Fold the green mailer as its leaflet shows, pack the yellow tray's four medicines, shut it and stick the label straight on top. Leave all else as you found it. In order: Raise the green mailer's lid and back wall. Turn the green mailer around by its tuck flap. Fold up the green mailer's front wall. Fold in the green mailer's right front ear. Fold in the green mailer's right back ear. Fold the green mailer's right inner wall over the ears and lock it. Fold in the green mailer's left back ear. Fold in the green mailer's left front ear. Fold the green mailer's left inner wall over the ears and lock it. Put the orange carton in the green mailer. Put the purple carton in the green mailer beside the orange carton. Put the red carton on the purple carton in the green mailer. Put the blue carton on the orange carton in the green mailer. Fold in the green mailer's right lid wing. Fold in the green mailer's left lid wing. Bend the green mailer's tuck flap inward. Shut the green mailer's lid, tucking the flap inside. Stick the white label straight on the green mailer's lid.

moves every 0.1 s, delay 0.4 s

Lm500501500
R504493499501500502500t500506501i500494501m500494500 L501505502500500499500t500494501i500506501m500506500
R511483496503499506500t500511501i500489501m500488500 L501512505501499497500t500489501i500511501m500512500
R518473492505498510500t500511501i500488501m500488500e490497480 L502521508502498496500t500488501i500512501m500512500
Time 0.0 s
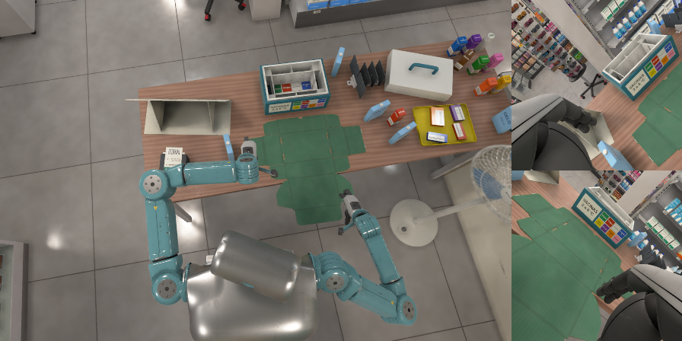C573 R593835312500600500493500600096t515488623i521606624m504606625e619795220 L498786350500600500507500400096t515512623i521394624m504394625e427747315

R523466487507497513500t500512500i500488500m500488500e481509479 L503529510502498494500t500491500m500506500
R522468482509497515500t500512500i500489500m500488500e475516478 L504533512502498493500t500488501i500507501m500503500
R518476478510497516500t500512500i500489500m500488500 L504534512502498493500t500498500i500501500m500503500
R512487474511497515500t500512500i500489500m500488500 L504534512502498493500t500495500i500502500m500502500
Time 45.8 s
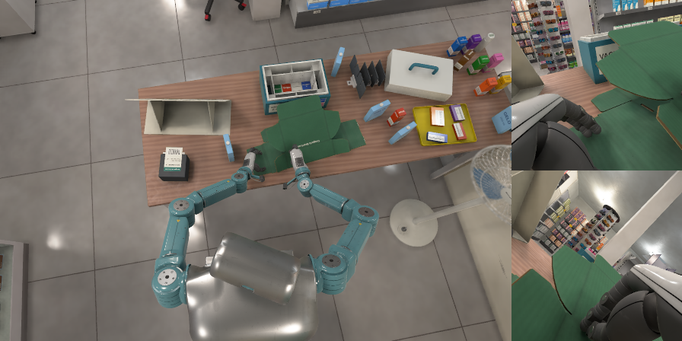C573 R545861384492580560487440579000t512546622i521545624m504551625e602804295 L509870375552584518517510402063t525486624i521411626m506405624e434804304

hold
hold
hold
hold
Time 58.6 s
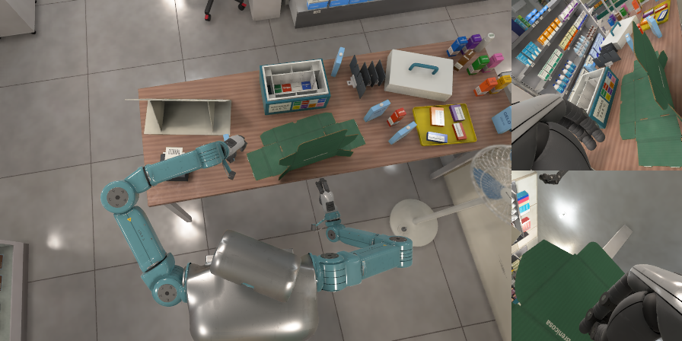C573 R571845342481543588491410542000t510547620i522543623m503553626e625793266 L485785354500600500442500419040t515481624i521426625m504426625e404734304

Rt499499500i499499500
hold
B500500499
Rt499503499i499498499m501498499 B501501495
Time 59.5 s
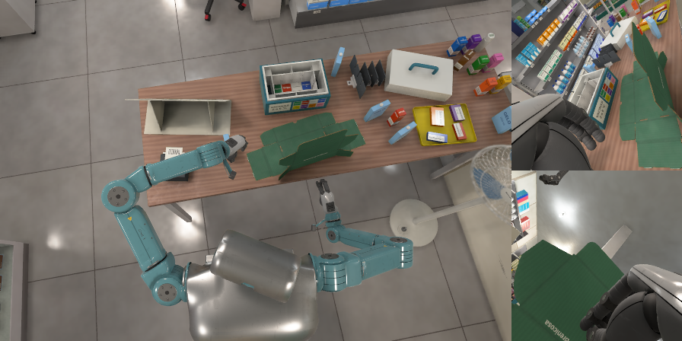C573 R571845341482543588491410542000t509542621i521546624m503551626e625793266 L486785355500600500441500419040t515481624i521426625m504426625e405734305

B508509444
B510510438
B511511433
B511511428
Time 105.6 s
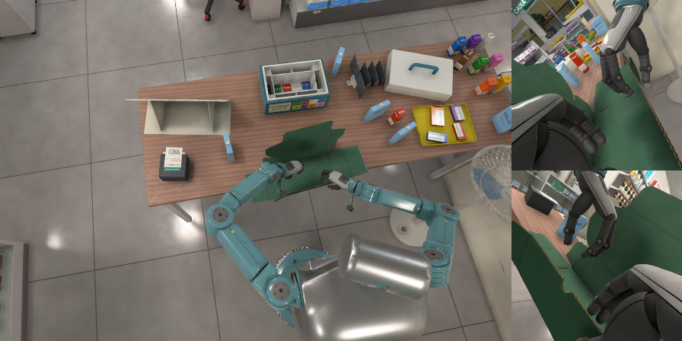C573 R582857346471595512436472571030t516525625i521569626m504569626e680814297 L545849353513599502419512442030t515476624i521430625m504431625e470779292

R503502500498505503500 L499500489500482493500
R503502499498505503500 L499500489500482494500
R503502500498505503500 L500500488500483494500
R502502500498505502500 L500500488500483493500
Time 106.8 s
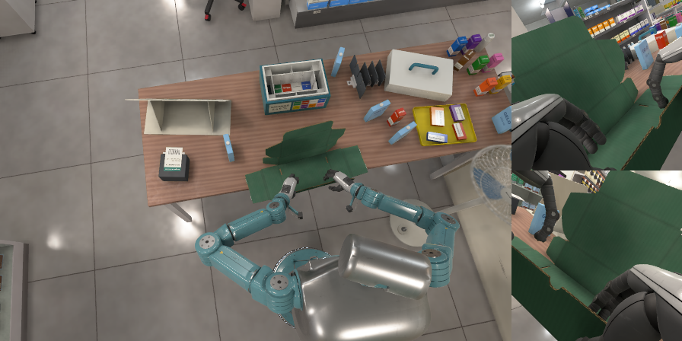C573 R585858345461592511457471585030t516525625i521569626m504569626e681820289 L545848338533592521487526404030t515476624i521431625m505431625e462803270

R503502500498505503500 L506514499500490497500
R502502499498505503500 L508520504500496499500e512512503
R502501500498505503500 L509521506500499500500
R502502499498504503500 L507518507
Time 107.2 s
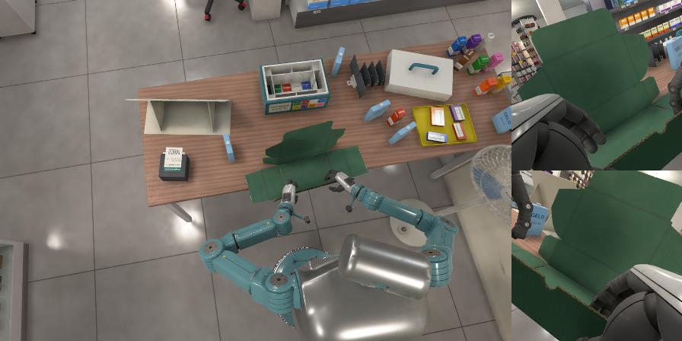C573 R586859345458590511464472589030t516525625i521569626m504569626e681822286 L546849333535589530514526405030t515476624i521431625m505431625e465811265

R502502500499503502500 L506515505
R501501500500502501500 L504510503
hold
R500500500500501500500
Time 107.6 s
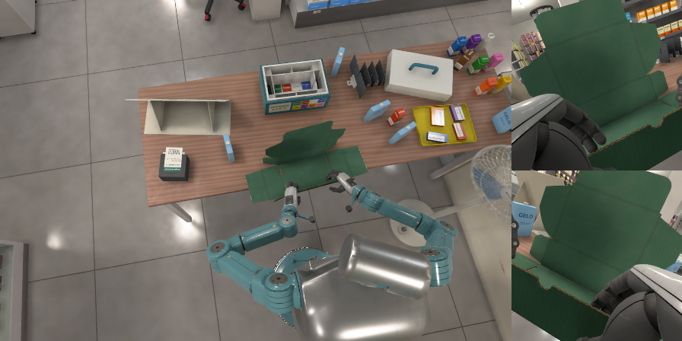C573 R587860345455588512473474592030t516525625i521569626m504569626e681824283 L549856334535588533524526406030t515476624i521431625m505431625e470818265

R500500500 L500500500
hold
Rt500506500i500494500m500495500 Lt500495500i500505500m500505500
hold
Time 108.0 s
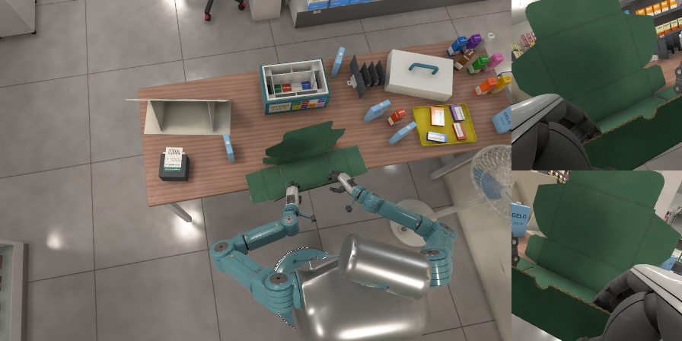C573 R587860345453588512476474593030t516525625i521569626m504569626e681825282 L550860335535588533524526406030t515476624i521431625m505431625e473820265

Rt500506500i500494500m500494500 Lt500495500i500505500m500505500
Rt499506500i500494500m500494500 Lt500496500i500505500m500505500
Rt499506500i500494500m500494500 Lt500496500i500505500m500505500
Rt500506500i500493500m500494500 Li500505500m500505500
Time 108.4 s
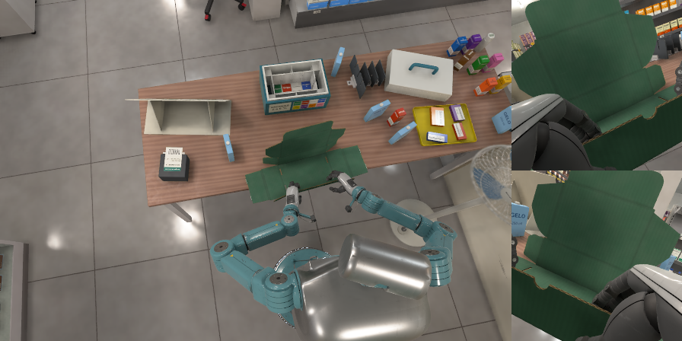C573 R587860345453588513477474594024t516527625i521566626m504567626e681825282 L550860335535588533524526406026t515474624i521433625m505433625e473820265

Rt500506500i500493500m500494500 Lt500496500i500505500m500505500
Rt500506499i500493499m500494499 Lt500496500i500505500m500505500
Rt500506499i500494499m500494499 Lt500496500i500505500m500505500
Ri500497499m500499500 Lt500496500i500506500m500505500
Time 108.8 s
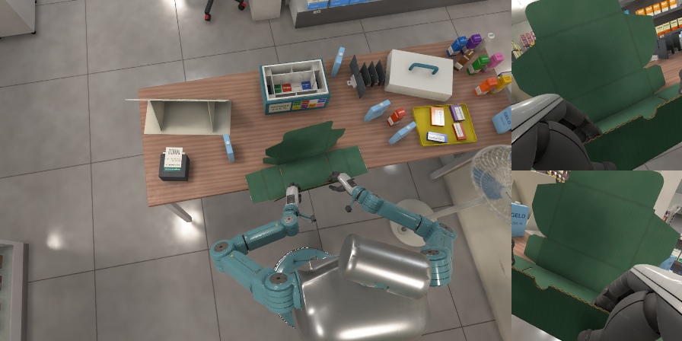C573 R587860345453588513477474594010t515534625i521559626m504560626e680825282 L550860335535588533524526406014t515469624i521439625m505440625e473820265

Rt501510497i499494498m500499499 Lt500496500i500506500m500505500
Rt501514495i499491496m500498498 Lt500496500
Rt501515494m500496497 Lt500498499i500503499m500501499
Ri499490496 Lt500492497i499505497m500502498
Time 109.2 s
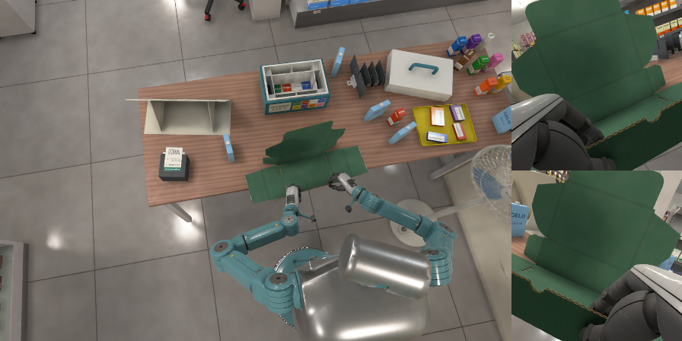C573 R587860345453588513477474594000t515539625i522553626m504554626e680825282 L550860335535588533524526406004t516464624i521445626m505446625e473820265

Lt501487495i499507496m500503497
Lt501485495i499506497m500503498
Lt501486495i499506497
hold
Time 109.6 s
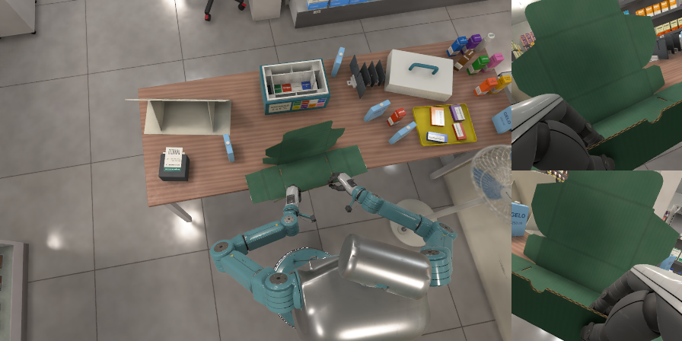C573 R587860345453588513477474594000t515540624i522553626m504554625e681825282 L550860335535588533524526406000t516464625i521449626m505448625e473820265

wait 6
R501498499
R501498498
hold
hold
R500499500
hold
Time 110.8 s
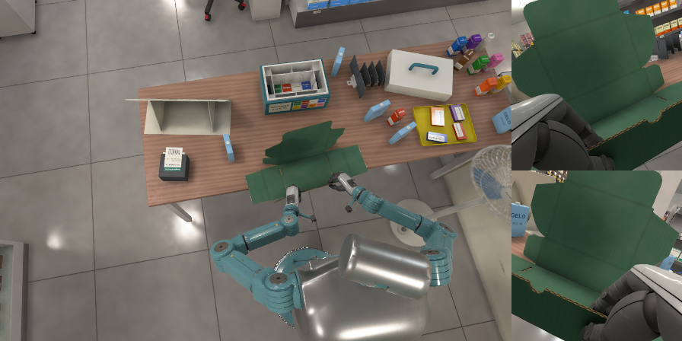C573 R587860345453588513477474594000t515540624i521553626m504554625e681825282 L550860335535588533524526406000t515463624i520450625m504449624e473820265

R500499500500501500500 L499500502500501500500
R500500500500503500500 L498500505500503500500
R499500500500505500500 L497501507500505500500
R499500500500505500500 L497501508500505500500
R499499500500504500500 L497501506500504500500i500505497m500501499
L499500503
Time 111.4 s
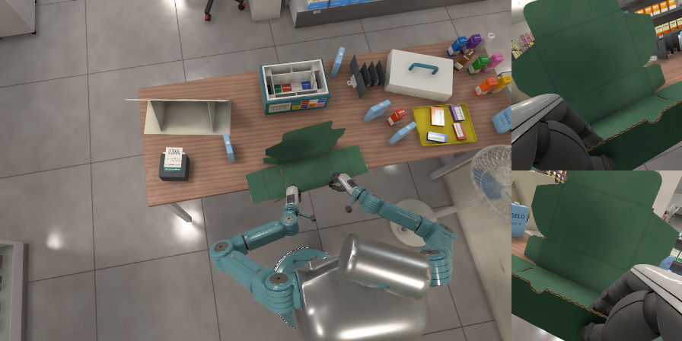C573 R587860344454588513478474594000t515540624i521553626m504554625e681825281 L550860336536588533523526406000t515463624i520450625m504449624e472820265

hold
hold
Rt501507498i499495498m500498499 Lt500493498i500503499m500501500
Rt501500500i500499500m500499500 L500501500t501500500i500499500m500501500
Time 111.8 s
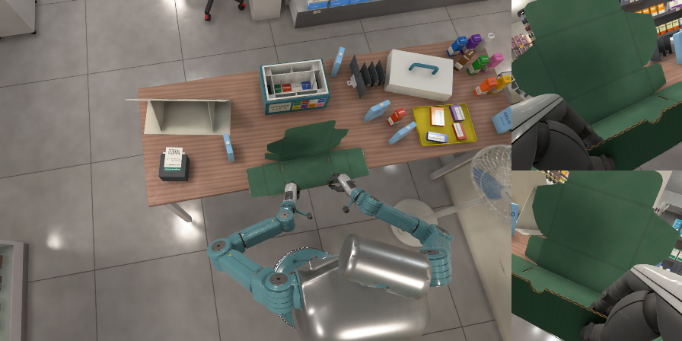C573 R587860344454587516484474595000t515540624i521553626m504554625e678828280 L549860338538588530517526405000t515463624i520450625m504449624e471817266

Rt500499500i500501500m500501500 Lt500501500m500499500
Rt500499500i500502500m500502500 Lt500501500i500498501m500498500
Rt500499500i500503500m500503500 Lt500501500i500497501m500497500
Rt500498500i500503500m500503500 Lt500502499i500495501m500496500
Rt500492499i500509499m500509500 Lt500508499i500487500m500491500
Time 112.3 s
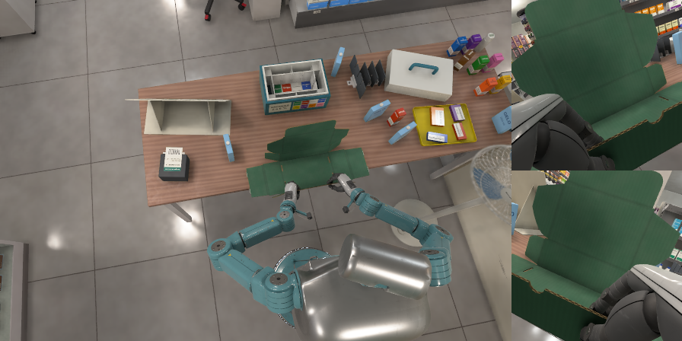C573 R587860344455588516484474595000t515539625i521554626m504554625e678828279 L549860339538588530517526405000t516465625i521450625m504449624e470817266

Rt500487499i500513499m500513500 Lt500513500i500481500m500485501
Rt500489500i500511500m500510501 Lt500509500i500487499
Lt500503500i500491499
hold
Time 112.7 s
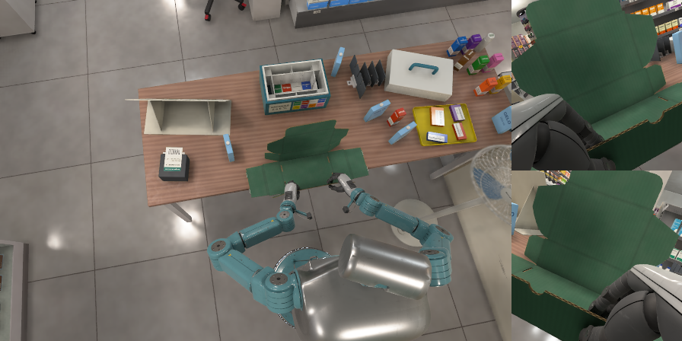C573 R587859345454588516484474595006t515536625i521557626m504557625e678828279 L549860339538588530517526405005t515467624i520448626m504445624e470817266

hold
hold
hold
hold
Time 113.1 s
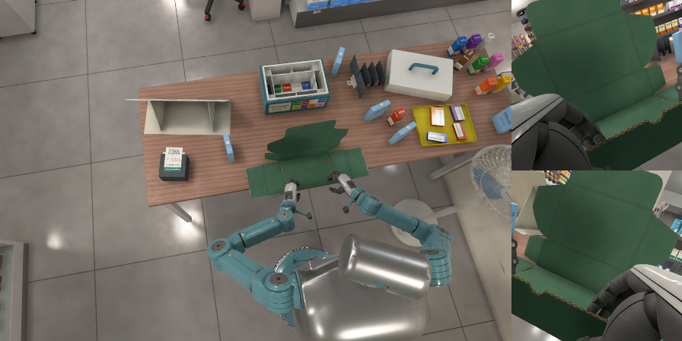C573 R587859345455588516484474595029t515525625i521569625m504569626e678828279 L549860339538588530517526405029t515476624i521432625m504431625e470817266

hold
R501497500 L499497499
R504491499 L497491498
R507485498e510491505 L495484496
R508479497 L493479494
R510476497 L492476494e488485500
R510474496 L491475493e487483500
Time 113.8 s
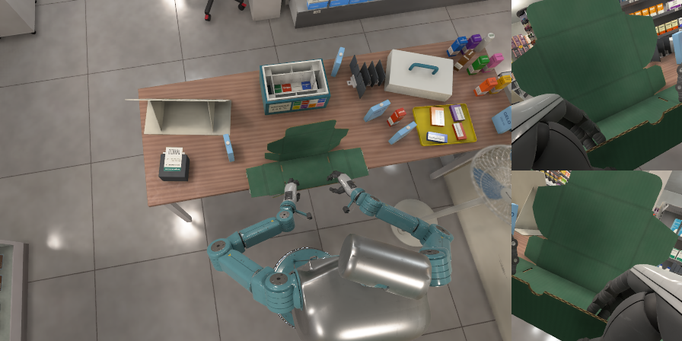C573 R587859344455588516484474595030t515524625i521569625m504569626e678828280 L549859338538588530517526405030t515475624i521430625m504431625e470817266

R509477497 L492477494
R507482498 L494482495
R505488499 L496488497
hold
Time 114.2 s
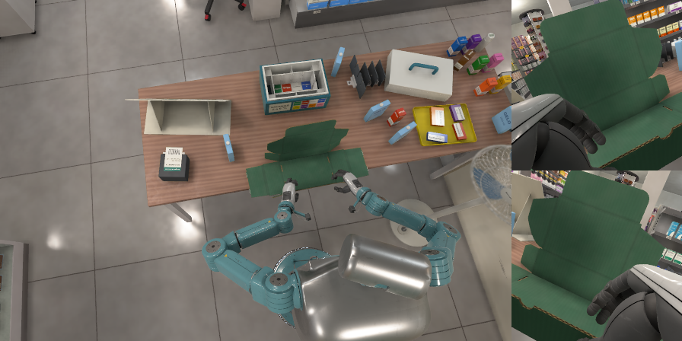C573 R591850343455588516484474595030t515524625i521569625m504569626e683823281 L546850336538587531517526405030t515475624i521430625m504431625e466813266

L500499500
hold
hold
B504499501
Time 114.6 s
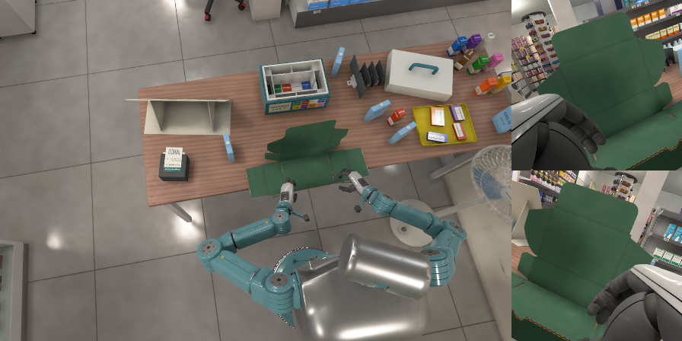C573 R594843342455588516484474595030t515524625i521569625m504569626e687820282 L544843334538588530517526405030t515475624i521430625m504431625e463808265

B516495505
R500500501 B531490510
B540486513
B539487512
B530490509
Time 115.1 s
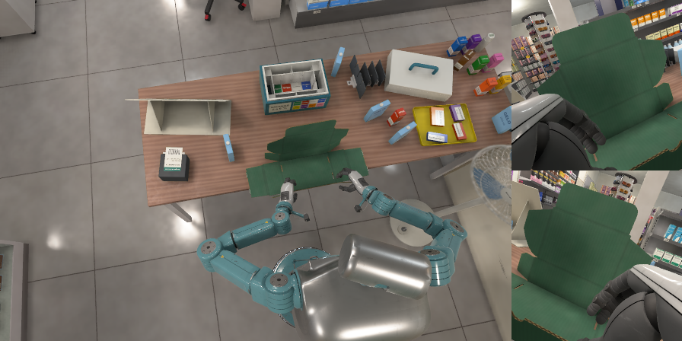C573 R594842343455588516484474595030t515524625i521569625m504569626e687819283 L544843335538587531517526405030t515475624i521430625m504431625e463808266

B514495504
hold
hold
hold
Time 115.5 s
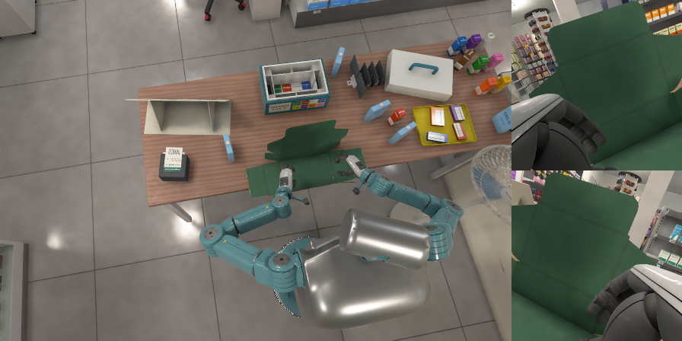C573 R593843361454588514480474595030t515524625i521569625m504569626e688819302 L543844351536588532520526405030t515475624i521430625m504431625e464808278

hold
hold
hold
R506504505498499501500t500499500i500501500m500502500 L501500501500504502500t500503500i501498500m500497500
